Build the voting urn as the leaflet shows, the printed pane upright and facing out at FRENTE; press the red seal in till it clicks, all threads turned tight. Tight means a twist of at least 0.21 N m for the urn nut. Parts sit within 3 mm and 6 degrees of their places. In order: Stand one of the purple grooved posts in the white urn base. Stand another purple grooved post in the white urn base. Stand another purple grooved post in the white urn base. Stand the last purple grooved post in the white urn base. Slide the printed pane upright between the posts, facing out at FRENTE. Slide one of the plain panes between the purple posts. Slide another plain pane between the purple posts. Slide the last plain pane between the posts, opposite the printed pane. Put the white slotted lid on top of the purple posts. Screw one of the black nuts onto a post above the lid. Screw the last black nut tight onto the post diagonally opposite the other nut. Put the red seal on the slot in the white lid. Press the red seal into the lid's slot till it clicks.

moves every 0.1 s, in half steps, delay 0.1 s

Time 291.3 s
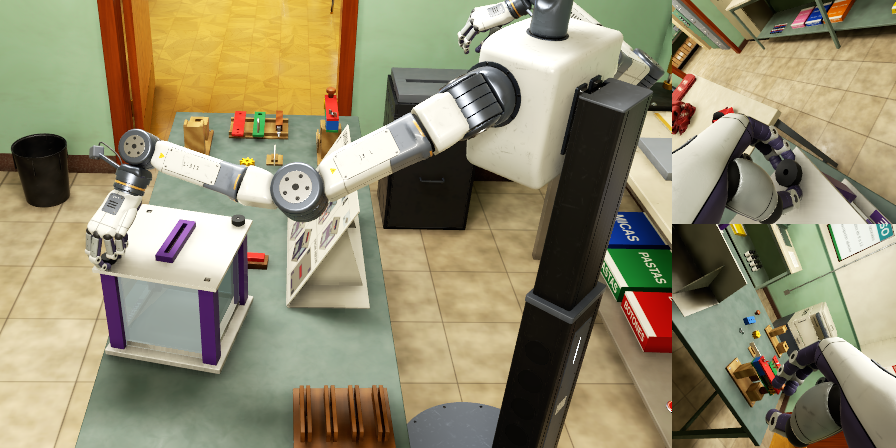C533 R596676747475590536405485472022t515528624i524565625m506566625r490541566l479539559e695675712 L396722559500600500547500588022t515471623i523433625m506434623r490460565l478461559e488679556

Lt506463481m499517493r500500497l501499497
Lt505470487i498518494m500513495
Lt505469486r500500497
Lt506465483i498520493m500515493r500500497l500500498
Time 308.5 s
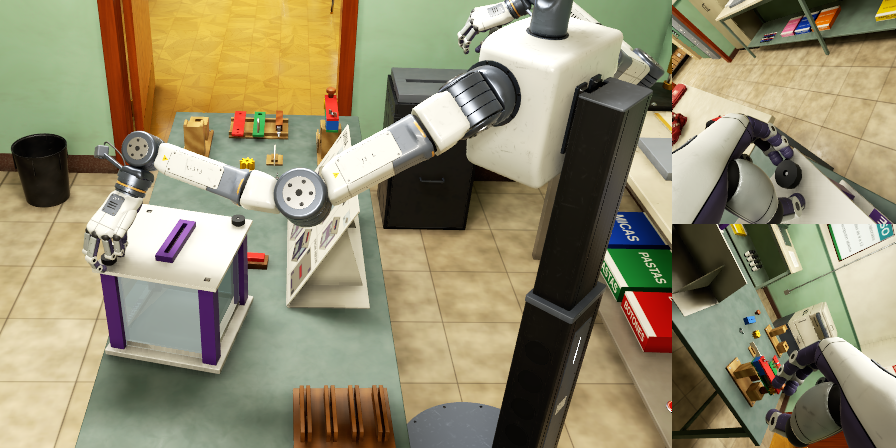C533 R596676747475590536405485472022t515528624i524565625m506566625r490541566l479539559e695674711 L396722559499600500550500587040t515480624i524426625m506426625r490460565l478461559e490681554

L502504499501490497500
hold
L500504500
Lt500500501i500501500
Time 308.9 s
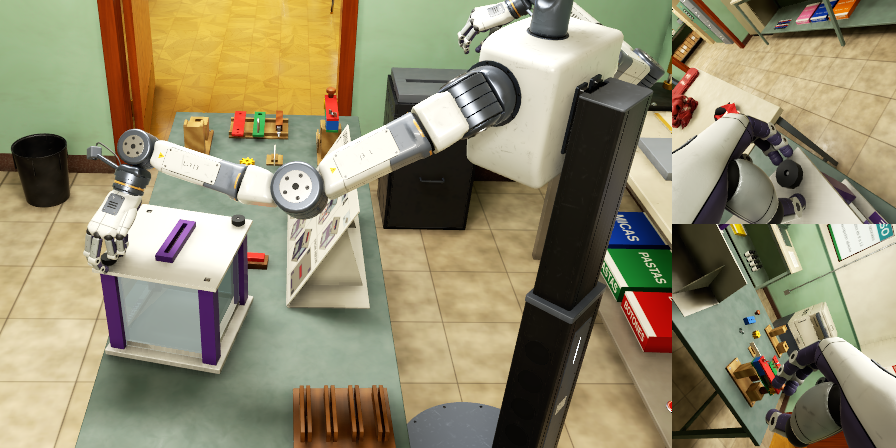C533 R596676747475590536405485472022t515528624i524565625m506566625r490541566l479539559e695674711 L396722559500600500543500590041t515481624i524424625m506426625r490460566l478461559e488680558

Lt500488500i500511500m500511500
Li500512500
Lt501492498i500503499m500502499
Lr500500499l501500499
Ll501499498
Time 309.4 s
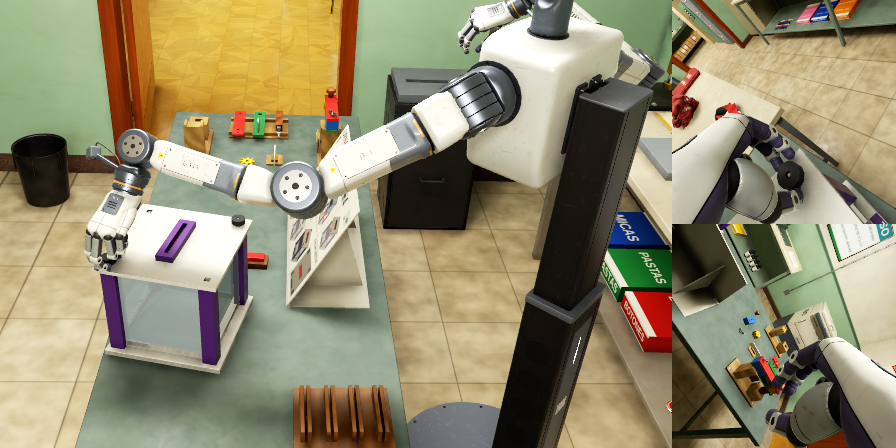C533 R596676747475590536405485472022t515528624i524565625m506566625r490541566l479539559e695674711 L396722558499600500543500590028t515474625i524427626m506435625r490460566l478461559e488679558

Lr500500498
hold
Lt500499500i499503500
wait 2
Lt500498500i500504500
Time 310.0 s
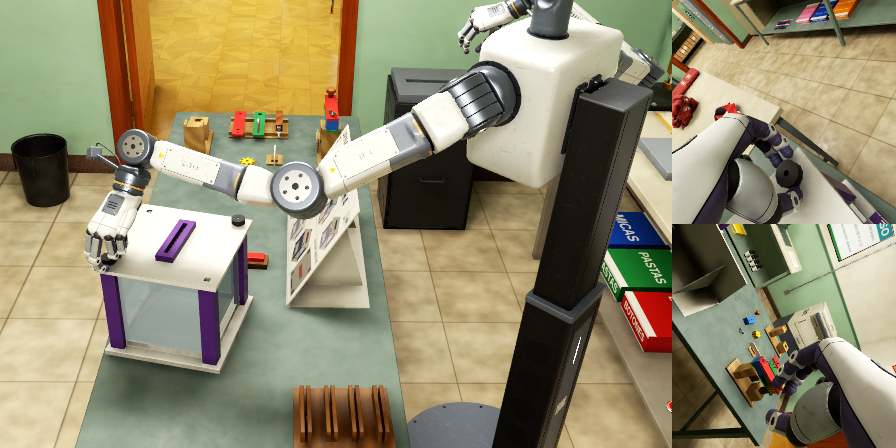C533 R596676747475590536405485472022t515528624i524565625m506566625r490541566l479539559e695674711 L396722559500600500543500590031t515474623i524425625m506430624r491460564l479460557e488679558

Lt500497500m500501500r499499499l500500499
L499502503500506500500t501496499i500505499
L499504503500518500500t501495499i500506499m500502500
L498504501500534500500t501494499r500500499l500500499
L498502501500546500500t500493499i500508499m500502500e520508443
L498502501500548500500t499492498m500502499r500500499
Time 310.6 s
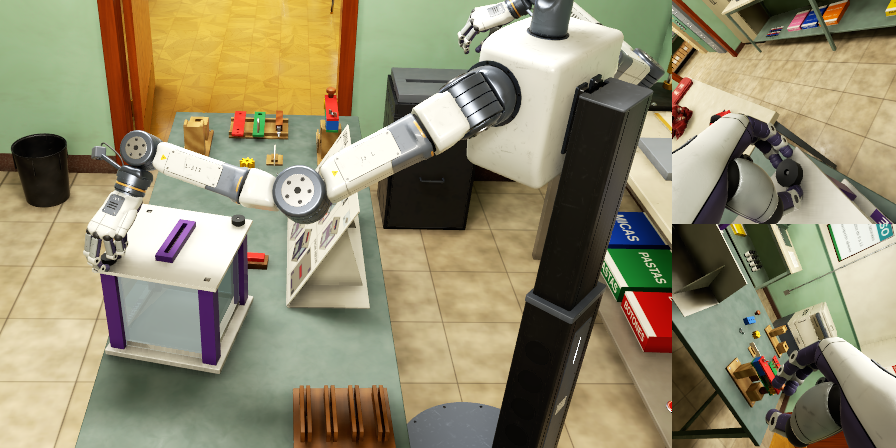C533 R596676747475590536405485472022t515528624i524565625m506566625r490541566l479539559e695674711 L397722559500600500552500585030t517472623i523424626m506432624r490459563l479460557e489681555

L498504504502542499500t499491498i500510498m500502499
L498504504502528499500t499490497i500511498m500502499
L497504507502516499500t499489497i501512498r500499499l500500499
Lt499488497i501513498m500502500
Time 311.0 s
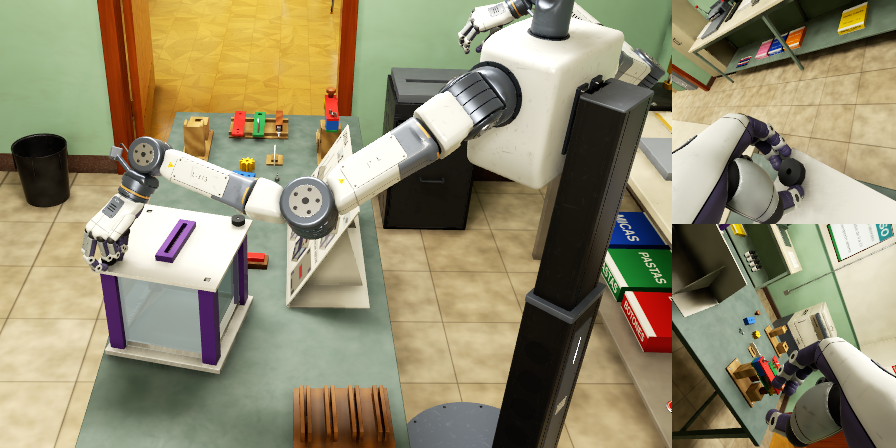C533 R596676747475590536405485472022t515528624i524565625m506566625r490541566l479539559e695674712 L397722558500600500571500571029t518472623i522422626m506434623r490459562l479460556e493681546

Lt499487496m500502499
Lt500486496i501515497r500500499
Lm500501499
Lt501492498i501512498m500498501r500500501l501500501
